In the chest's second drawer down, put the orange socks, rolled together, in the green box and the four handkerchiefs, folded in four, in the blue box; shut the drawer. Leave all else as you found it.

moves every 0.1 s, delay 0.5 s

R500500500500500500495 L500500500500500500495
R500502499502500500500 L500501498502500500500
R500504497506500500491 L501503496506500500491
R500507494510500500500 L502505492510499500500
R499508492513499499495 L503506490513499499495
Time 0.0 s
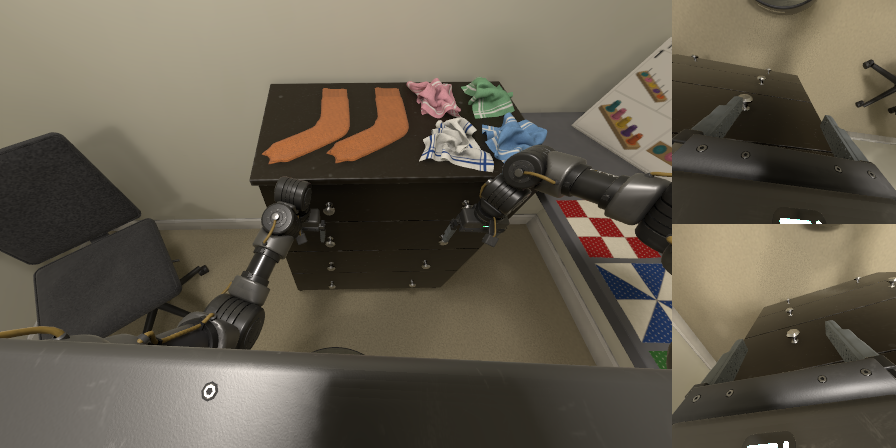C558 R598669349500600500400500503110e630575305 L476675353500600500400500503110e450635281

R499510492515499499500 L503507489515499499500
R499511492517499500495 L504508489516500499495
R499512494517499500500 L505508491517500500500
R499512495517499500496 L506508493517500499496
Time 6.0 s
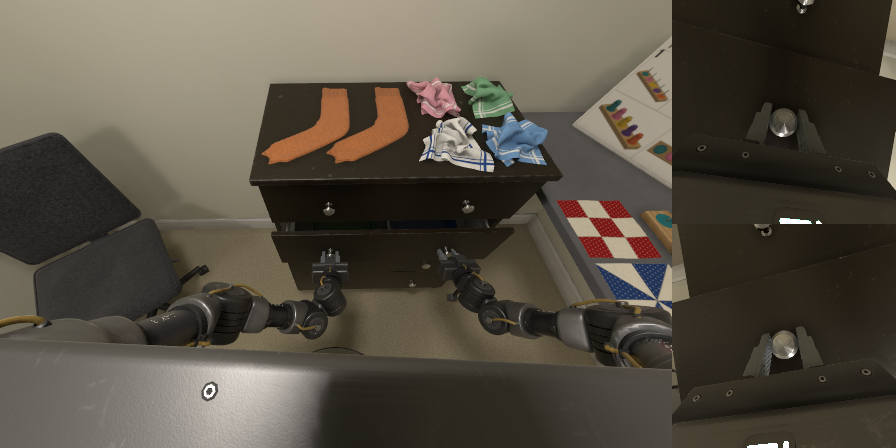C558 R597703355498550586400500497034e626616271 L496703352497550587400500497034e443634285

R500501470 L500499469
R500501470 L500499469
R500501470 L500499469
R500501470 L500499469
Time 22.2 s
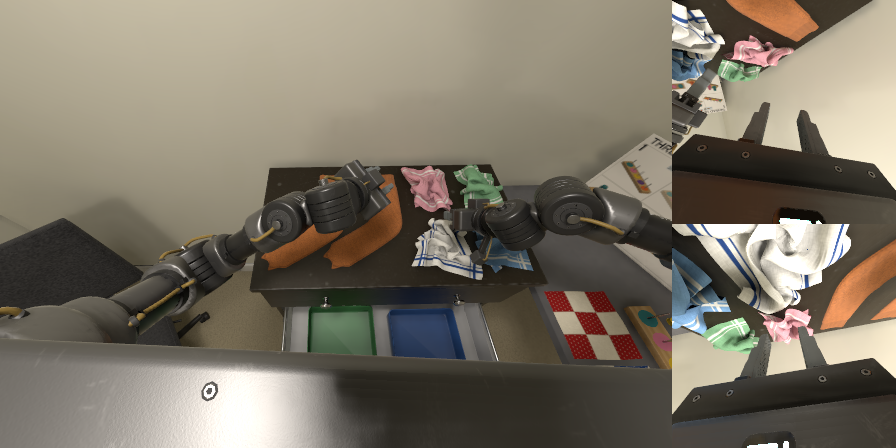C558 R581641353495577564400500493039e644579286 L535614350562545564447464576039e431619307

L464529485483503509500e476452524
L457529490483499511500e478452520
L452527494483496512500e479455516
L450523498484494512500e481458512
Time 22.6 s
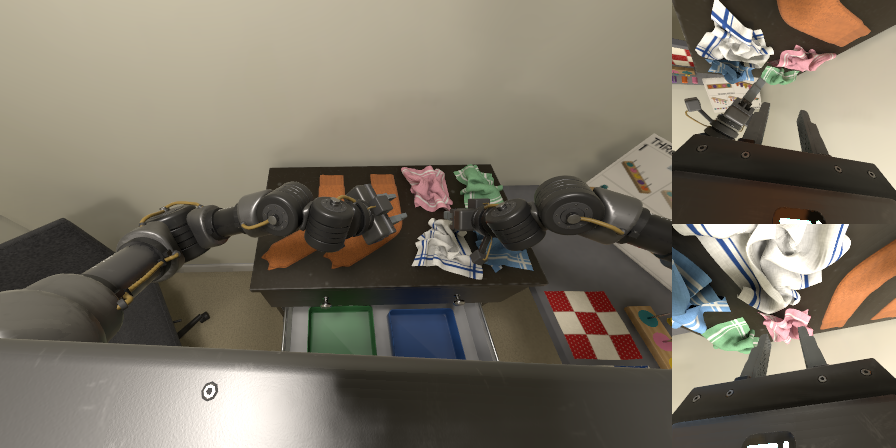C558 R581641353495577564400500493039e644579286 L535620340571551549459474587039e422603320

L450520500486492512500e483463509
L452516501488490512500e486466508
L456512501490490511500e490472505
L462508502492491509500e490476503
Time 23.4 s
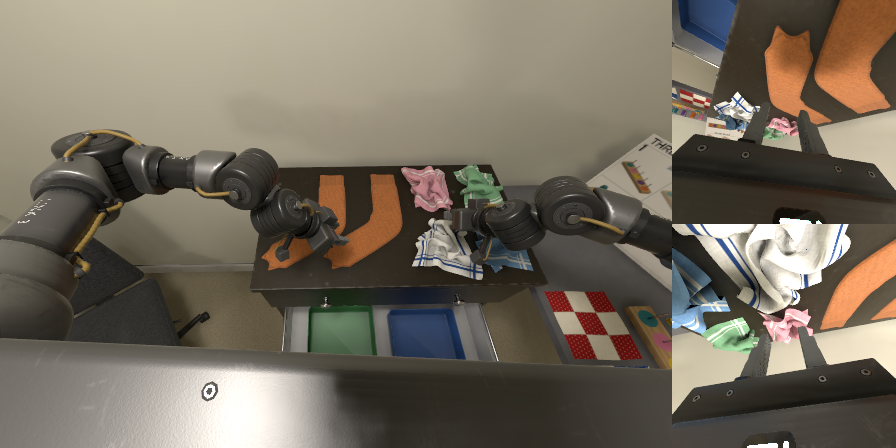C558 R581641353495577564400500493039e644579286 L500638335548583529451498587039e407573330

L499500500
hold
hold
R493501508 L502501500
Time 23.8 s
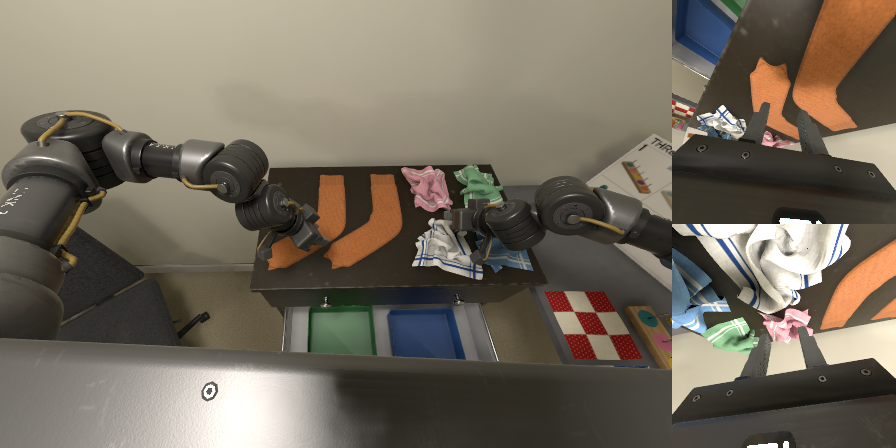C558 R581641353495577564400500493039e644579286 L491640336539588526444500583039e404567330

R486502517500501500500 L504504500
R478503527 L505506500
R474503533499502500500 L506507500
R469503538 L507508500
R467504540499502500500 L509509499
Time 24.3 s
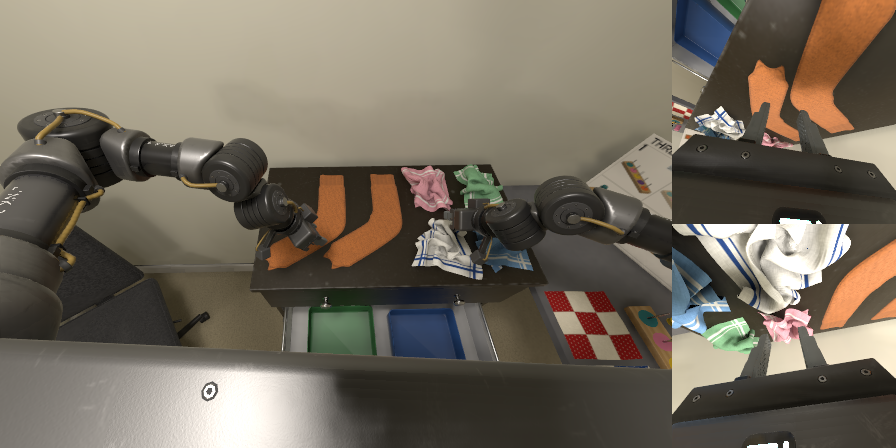C558 R580642354495577564400500493039e643579287 L491640336539588526444500583039e404567330

R465504542499502500500e458504537 L510509499
R465505543499502500497e457502535 L510509499500500500497
R465505544e456501531 L510510499
R466506542499502500500 L509511499
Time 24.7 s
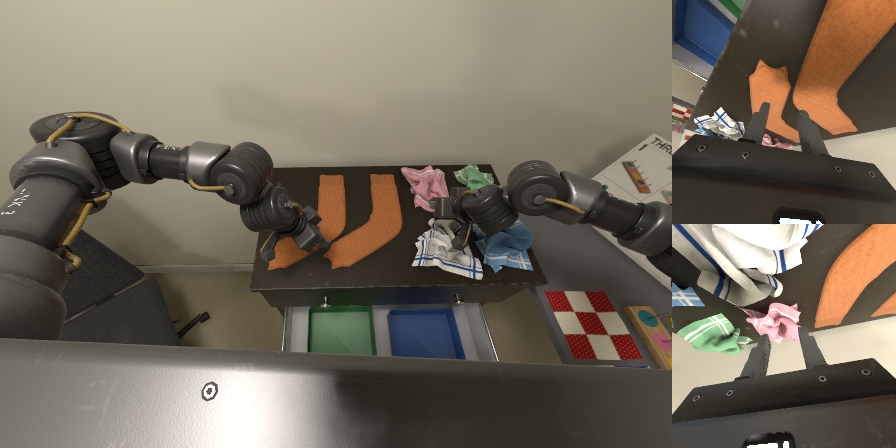C558 R570643366496577563400500495039e632582300 L493643336539588526444500583039e407569330

R469505540 L509511499
R473506535 L508511500
R478507530500501500500 L509511499
R483508526 L508511499
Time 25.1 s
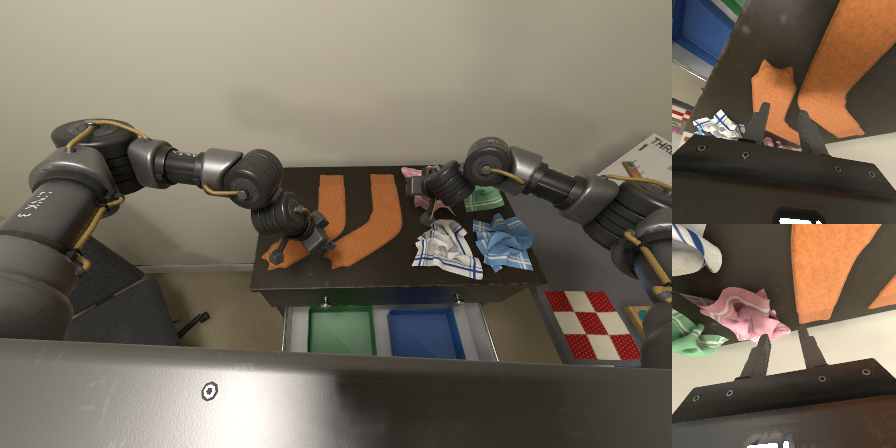C558 R554645386498578562400500497036e615584313 L498647335539588526444500583036e411573331

R490509520 L507511499
R495511514 L506512500
R498515510 L506513500
R499519508e490504501 L505513499
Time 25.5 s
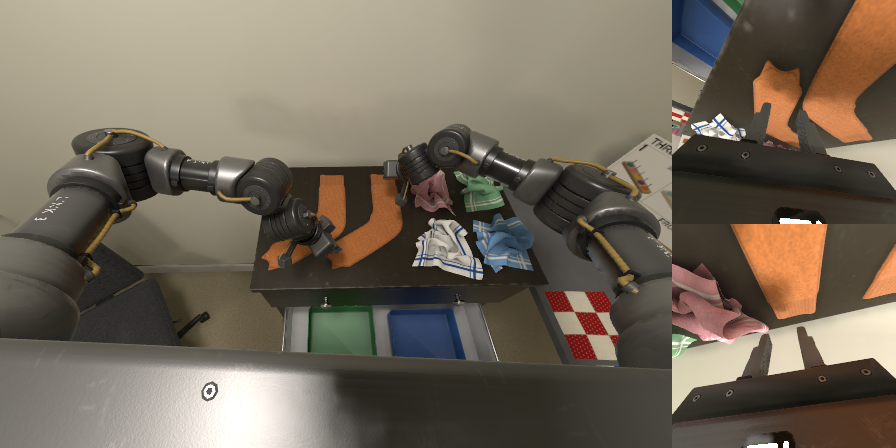C558 R544648399499579561400500499036e599584321 L501652335539588526444500583036e414577331

R499521507 L504514499
R498520506 L504513500
R499519505 L503512500
R499514504 L503509500
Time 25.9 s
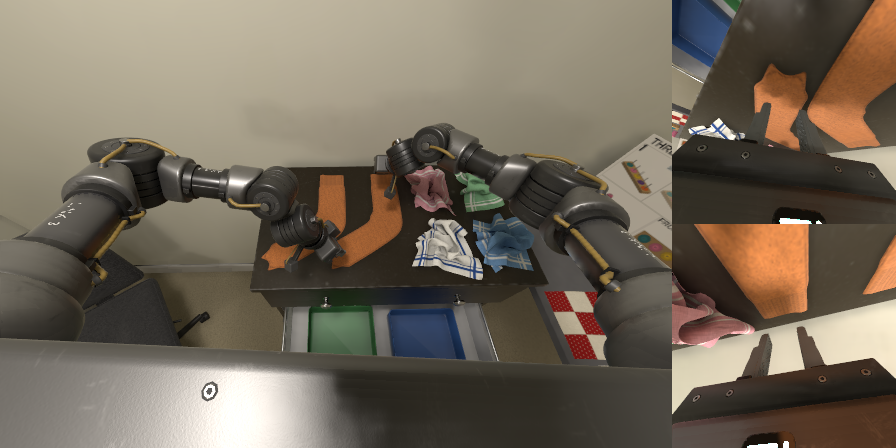C558 R542653405499579561400500499036e592585323 L504657335539588526444500583036e416581330

R500508502 L501506500
hold
R500500499 L500500499
hold
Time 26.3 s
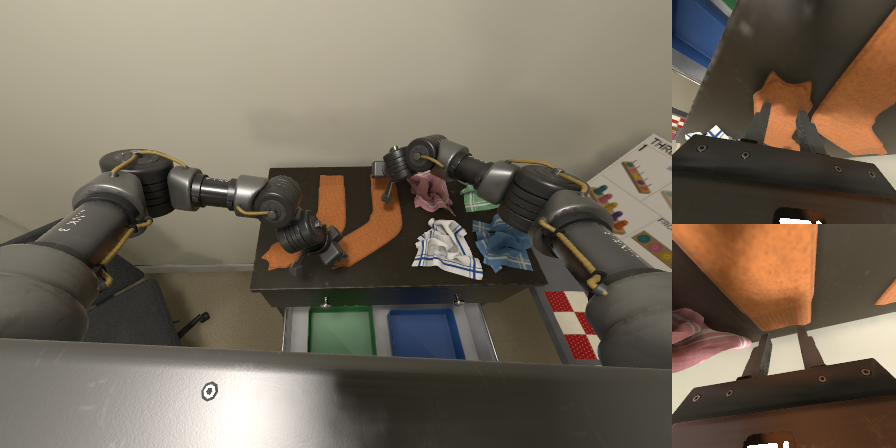C558 R541661408499579562400500499036e588588323 L505662335539588526444500583036e417585328

hold
R500500500
R500502500 L500501500
R500503500 L500503499
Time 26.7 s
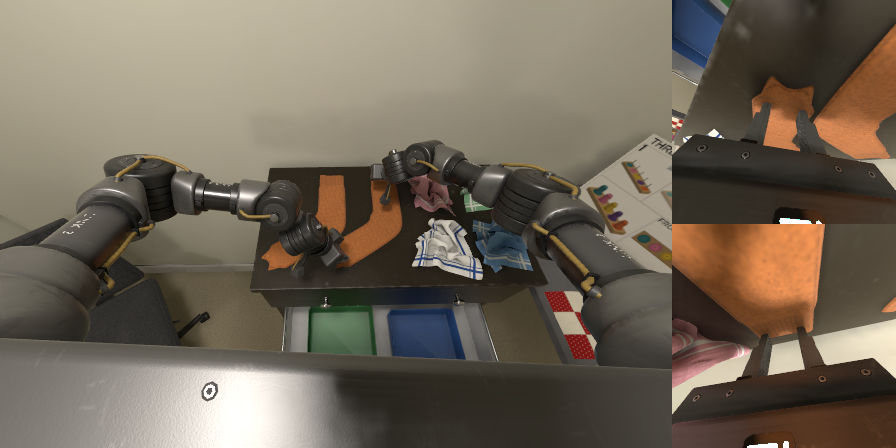C558 R541663408499579562400500499036e587589323 L505663335539588526444500583036e417587328

R500503500 L500504499
R500503500500500500497 L500503500500500500497
R500503500500500500508 L500503500e502499501
R500503500 L500503500
R500500500 L500500500
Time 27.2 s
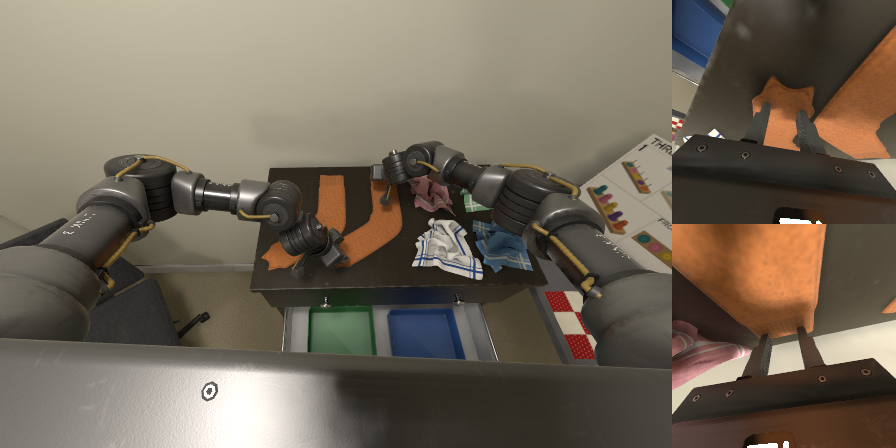C558 R541663408499579562400500499036e587589323 L505663335539588526444500583036e417587328

hold
hold
hold
hold
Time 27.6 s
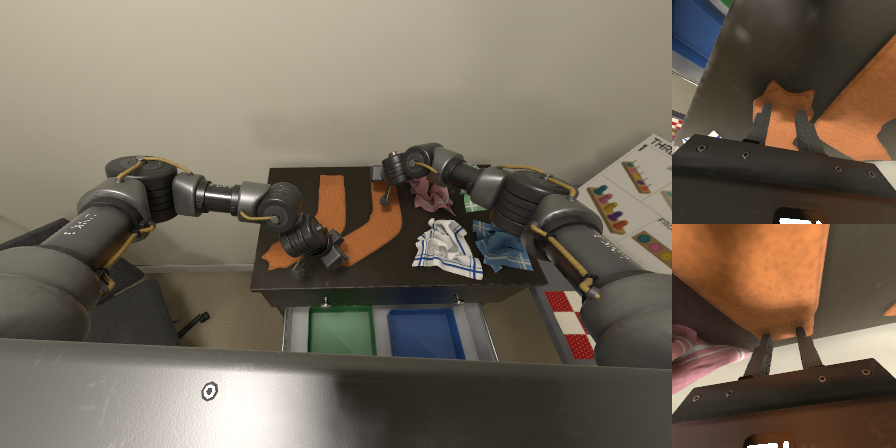C558 R541664408499579562400500499034e586590323 L505664336539588526444500583033e418587328

hold
hold
hold
hold
R500501500
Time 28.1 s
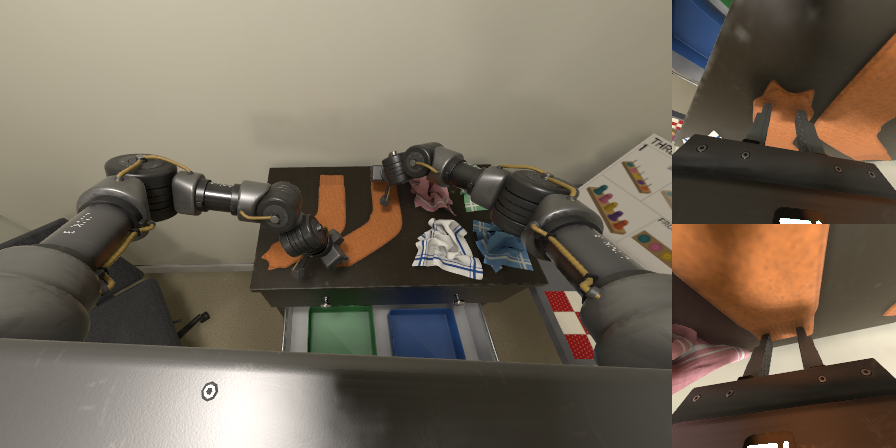C558 R541664408499579562400500499034e586590323 L505664335539588526444500583033e418587328

R500501501500500500490 L501501500500500500490
R500501501500500500490 L501501500500500500490
R500501500500500500490 L500501500500500500490
R500501500500500500490
R500501500500500500490 L500501500500500500490
R500501501500500500493 L500501500500500500490
R500501501500500500493 L500501500500500500493
R500501500500500500495 L500501500500500500493
L500501501500500500493
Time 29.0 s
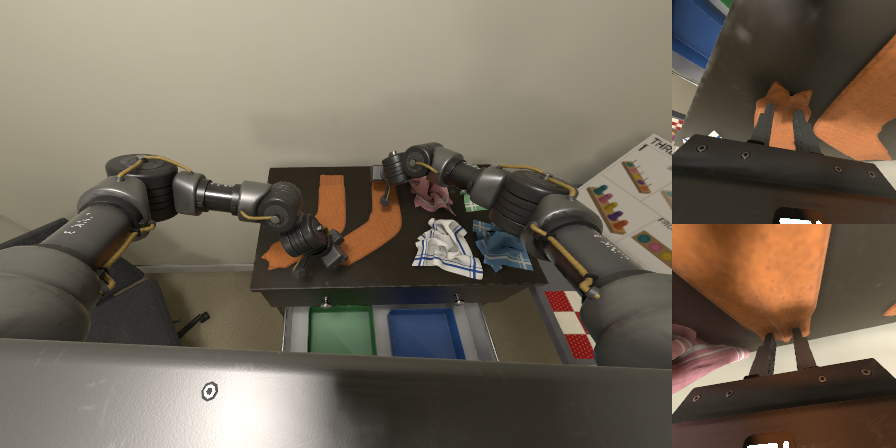C558 R541664408499579562400500499015e586590323 L506664335539588526444500583023e418587328

hold
R501502501
L500501500
R500501500
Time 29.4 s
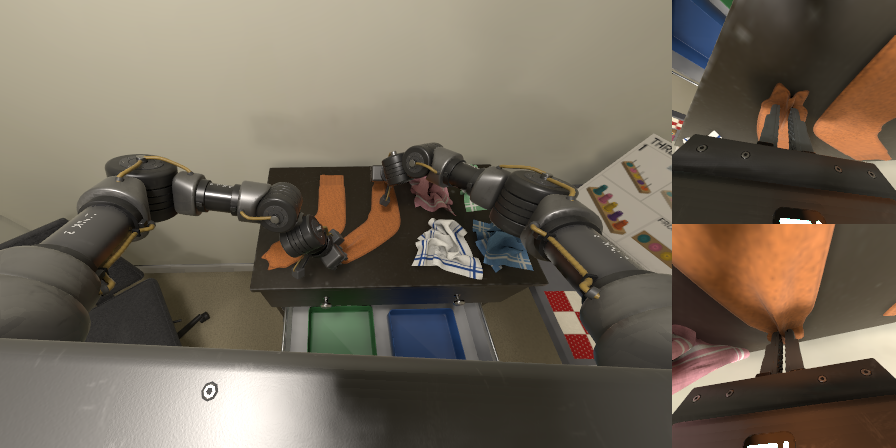C558 R541664408499579562400500499005e586590323 L506664335539588526444500583004e418587328

hold
R500502501
hold
R501501500
hold
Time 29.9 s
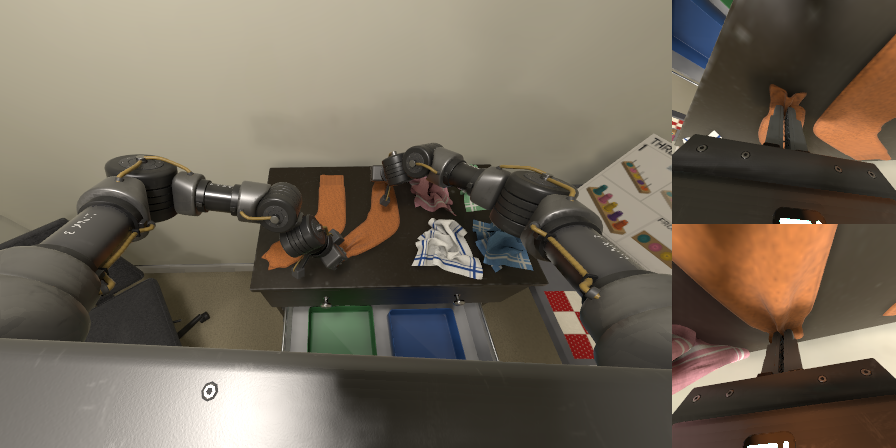C558 R541664408499578562400500499003e586590323 L506664335539588527444500583004e418587328

hold
R500502501
hold
R500501500
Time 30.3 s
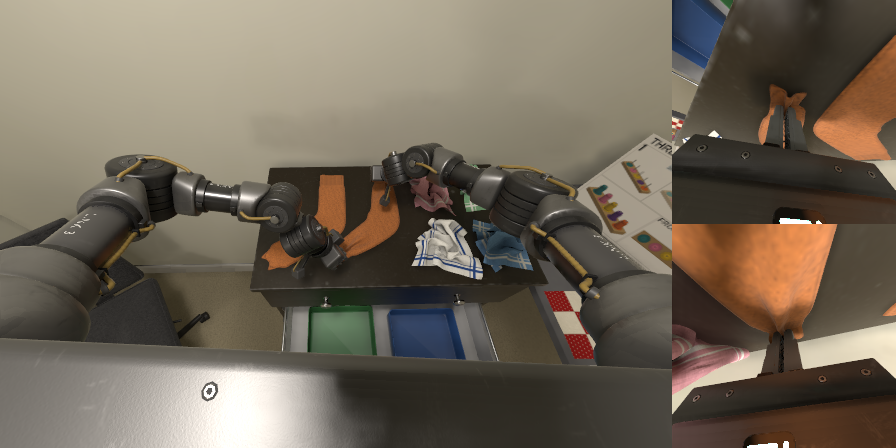C558 R541664408499578562400500499003e586590323 L506664335539588527444500583004e418587328

hold
hold
R500502501
hold
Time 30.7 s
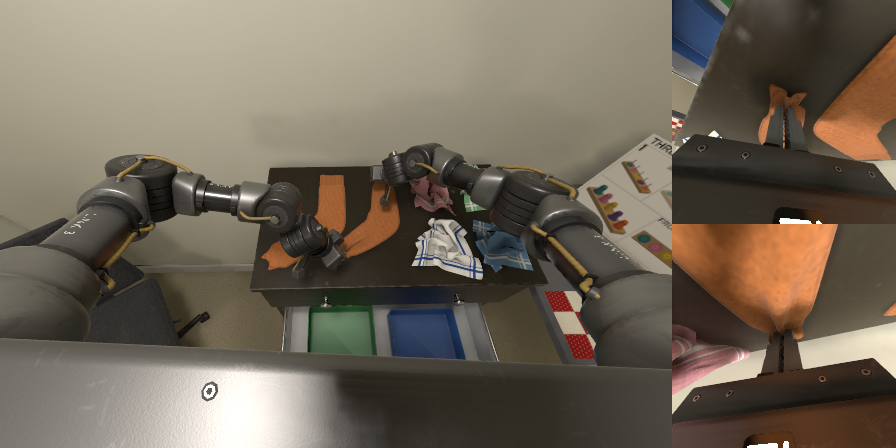C558 R541664408499578562400500499003e586590323 L506664335539588527444500583004e418587328

R500501500
hold
hold
hold
R500502501
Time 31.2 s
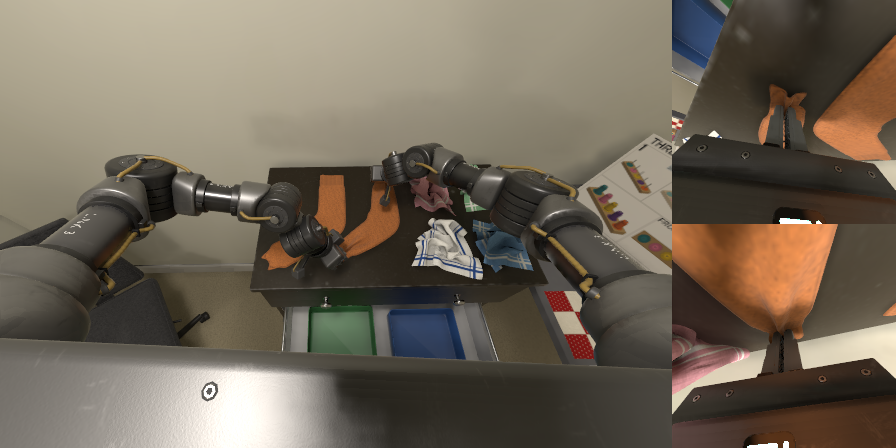C558 R541664408499578562400500499003e586590323 L506664335539588527444500583004e418587328

hold
R500501500
hold
hold
hold
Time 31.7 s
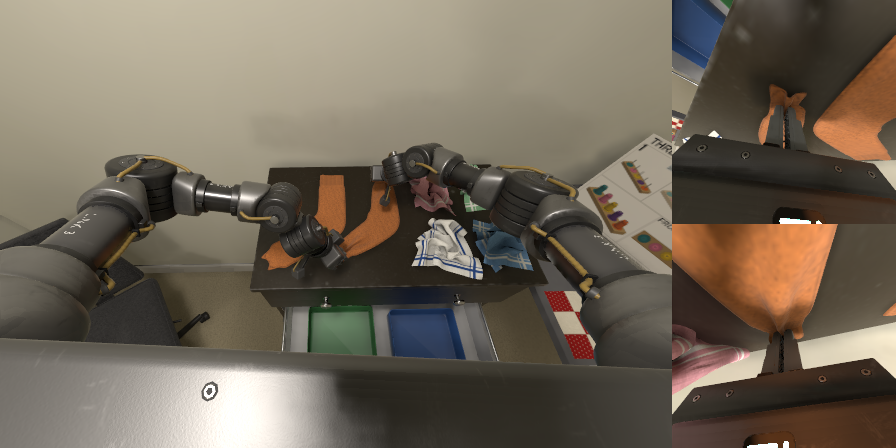C558 R541664408499578562400500499003e586590323 L506664335539588527444500583004e418587328

R500502501
hold
R500501500
hold
hold
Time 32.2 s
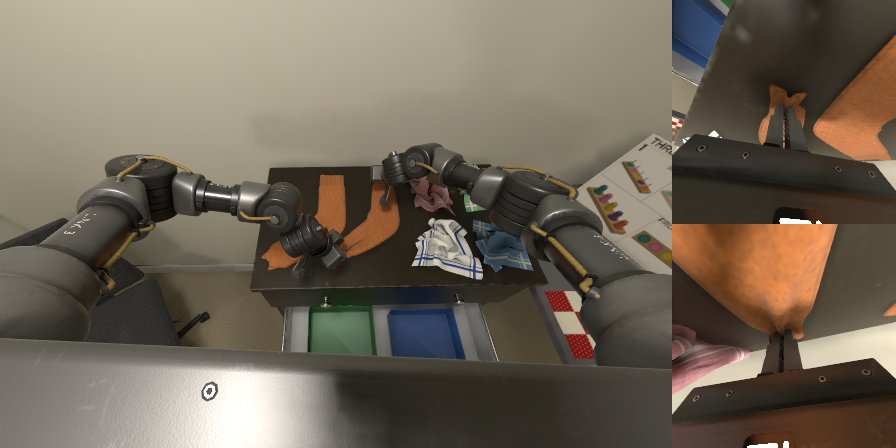C558 R541664408499578562400500499003e586590323 L506664335539588527444500583004e418587328

R500502500
hold
hold
hold
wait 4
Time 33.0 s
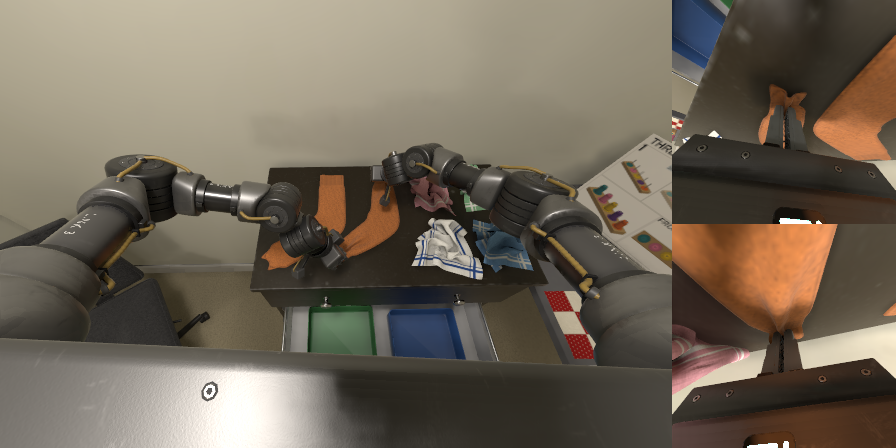C558 R541664408499578562400500499003e586590323 L506664335539588527444500583004e418587328

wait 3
R500496500 L499496501
R499490500499500499500 L498490501
R497483501 L498484501
R496479500 L497480500500499501500
R496478500 L496479500
R495480499499501500500 L495480500
R492483500 L492483500
R488485500 L489486501
R482488500 L483488500
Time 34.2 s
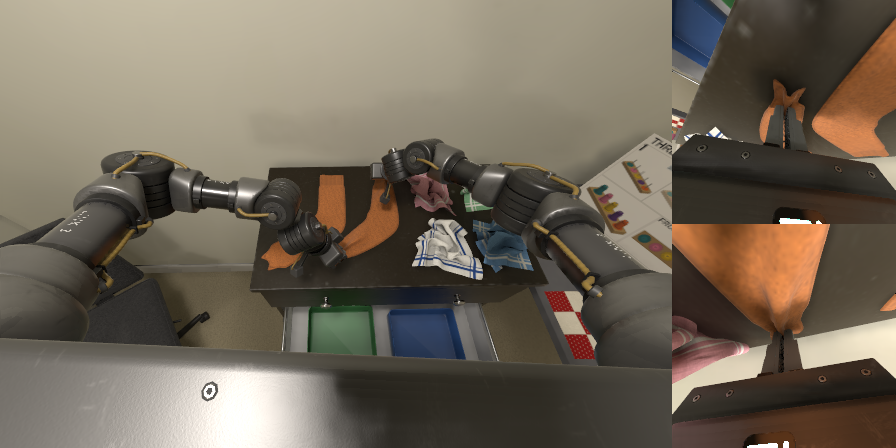C558 R540659408500579561400500499003e587588323 L505660335539588526444500583004e417583329

R478489499e485493505 L478489499
R475491499e482494505 L474491499
R474493499e479495505 L474493499
R475498500 L475497499
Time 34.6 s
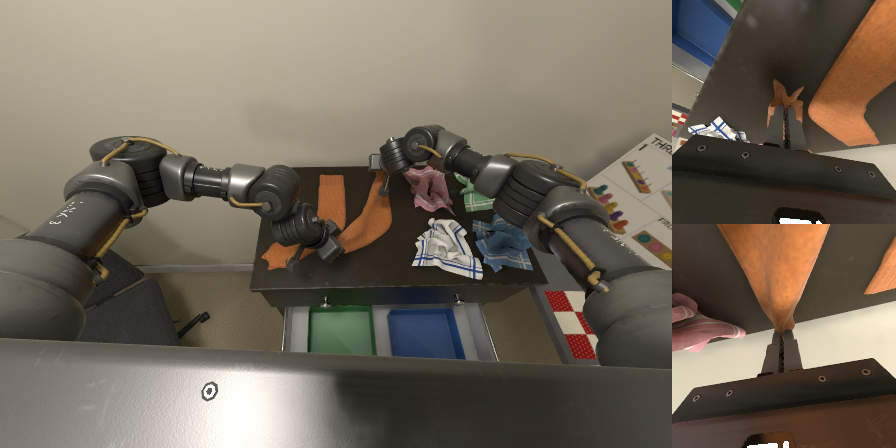C558 R537652408500579561400500500003e585585325 L502652335538588527443499582004e415578331

R476499500 L476499500e474495491
R477502500 L477502499
R477502499 L477503499
R477503499 L476504498
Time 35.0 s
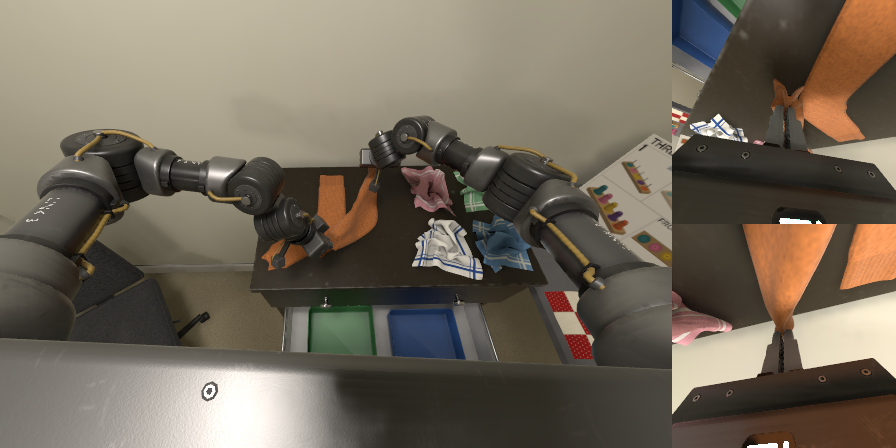C558 R529648408500579561400500500003e578583327 L494648335538588527443500582004e406575329

R476503499 L477503499
R478504499 L478503500
R480504499 L480503500
R484503500 L484503500
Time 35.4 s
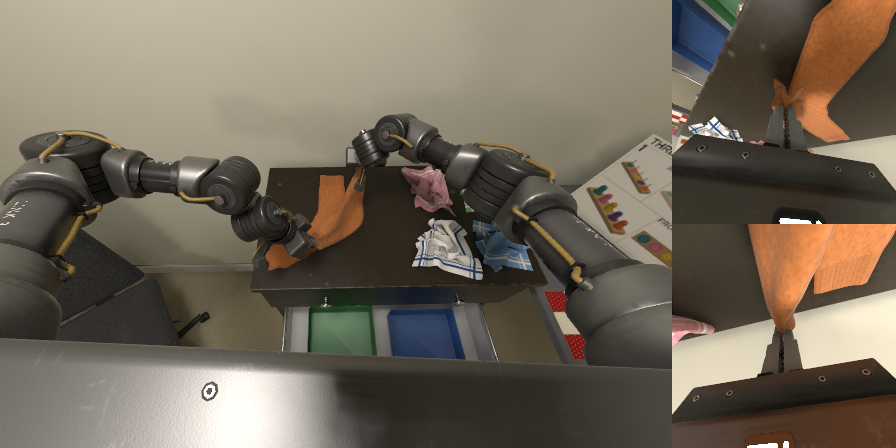C558 R518648407500580561400501500003e569583327 L483649335538589527443500582004e396574325

R487501500 L488502499
R493501500 L493501499
hold
hold
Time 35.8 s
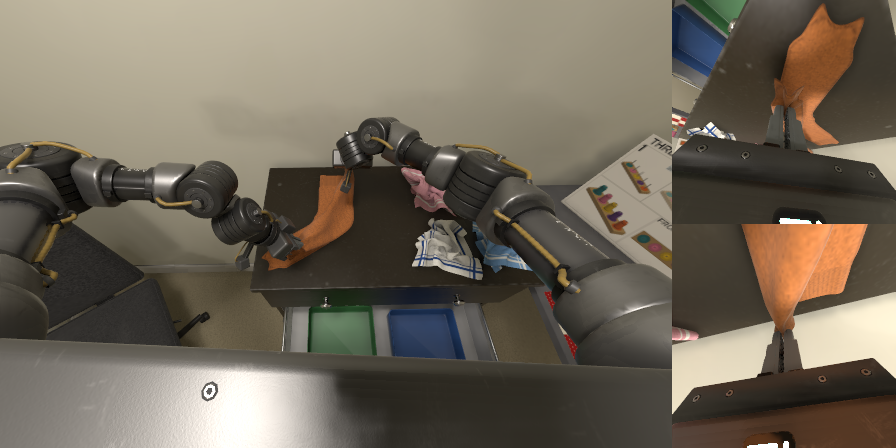C558 R511650407501579561400501500003e561584327 L475650335538588527443500582004e387575319

hold
hold
hold
hold
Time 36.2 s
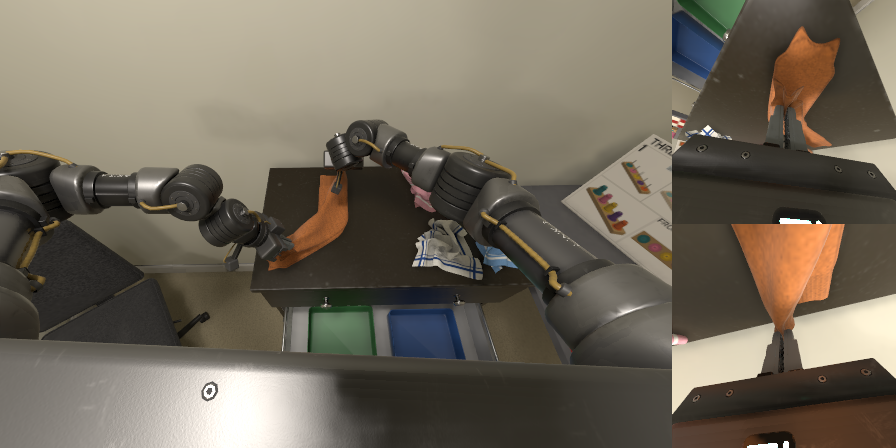C558 R506650407501579561400501500003e557584327 L471650334538588527443500582004e383575316

hold
R497502499 L498502500
R494504499501500500500 L495505500
R491507499 L491508500
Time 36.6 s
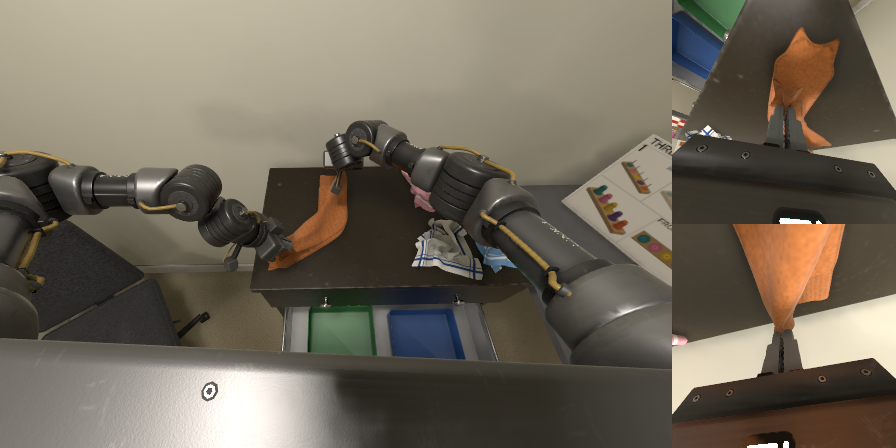C558 R506650407500579561400500500003e557584327 L471650334538589527443500582004e383575316

R490508499501499500500 L489510499500501499500
R489510499 L488511500
R490511499 L489511500
R491511499 L491511500
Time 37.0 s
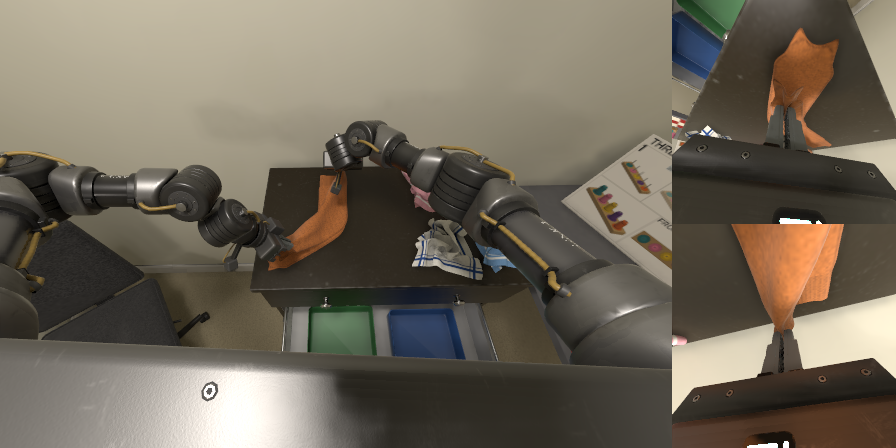C558 R504651407500579561400500500003e556584326 L469652334538589527443500582004e382575315

R494512499 L494512499
R494512500 L494513499
R494513500 L494513500e497503496
R494512500 L495512499e497502497
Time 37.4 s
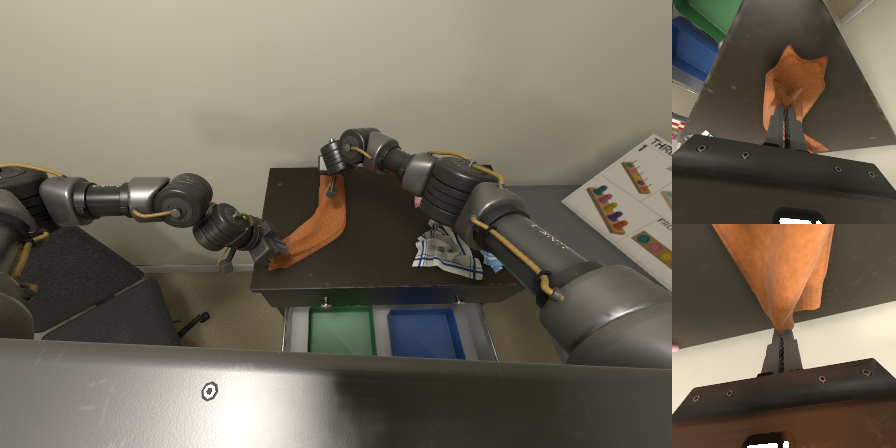C558 R501655407500579562400500499003e552586325 L466655334539588526444500583004e378578311

R496510499 L496509500e498503497
Le499503497
hold
R500500500
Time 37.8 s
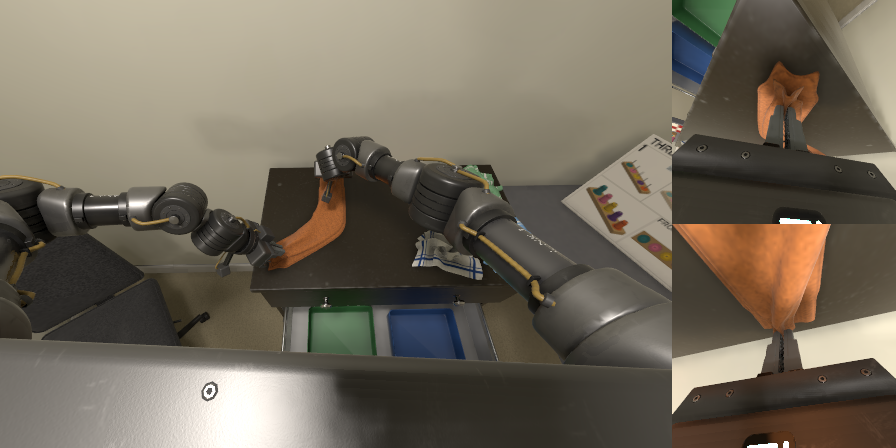C558 R498660407500579562400500499003e546587323 L463660334539588526444500583004e375580308

hold
L500500500
hold
R500499500500500500533 L500500500500500500532
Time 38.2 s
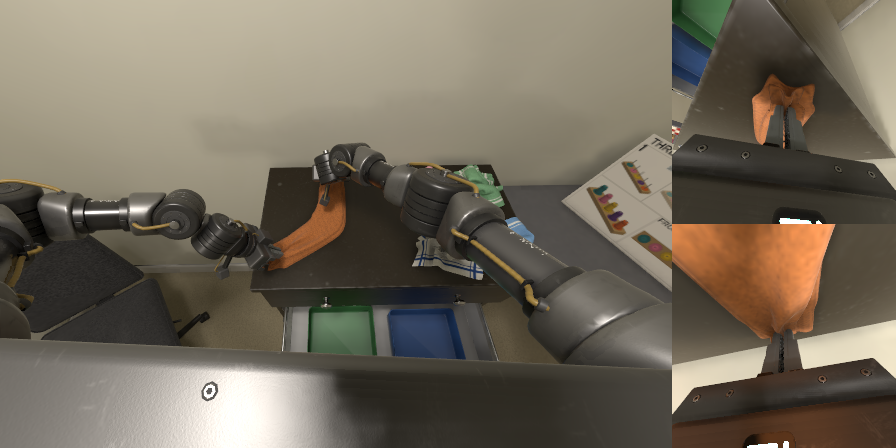C558 R497662407500579562400500499003e544588322 L462663334539588526444500583004e375581307

hold
hold
hold
hold
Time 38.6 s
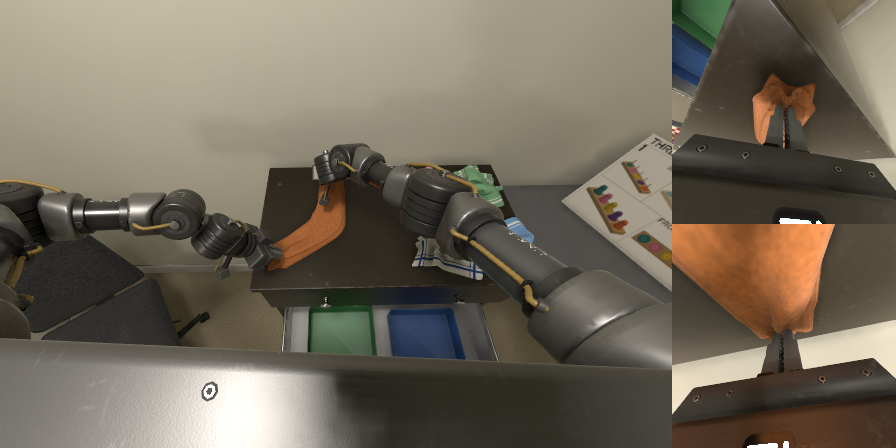C558 R497662407500579562400500499003e544588322 L462663334539588526444500583004e375581307

hold
hold
hold
hold
